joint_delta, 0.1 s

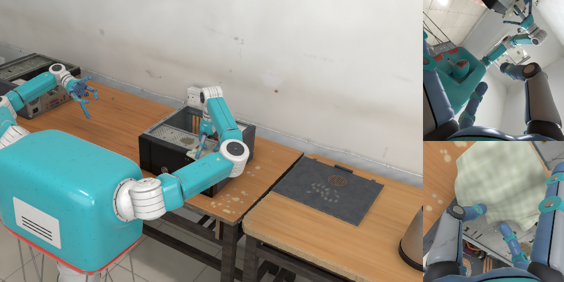R joints 88 41 -54 76 86 -107 -38, 549 -175 178, 0 -1 -100, 0 100 -1, 29, tips 0 -21 123, 90 0 114, 0 21 123, -92 0 112. L joints 49 76 -27 79 -21 91 13, 454 331 273, -13 -97 -21, 99 -13 0, 30, tips 0 22 123, 96 0 108, 0 -21 123, -96 0 108. Torso joints 323. Camera -761 -968 1137, 73 44 -52, 53 -85 3

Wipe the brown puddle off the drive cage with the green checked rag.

R505504485502510511502501t500500500i504500497m500500500r496500496 L499500500500500500500501t500500500i500500500m500500500r500500500
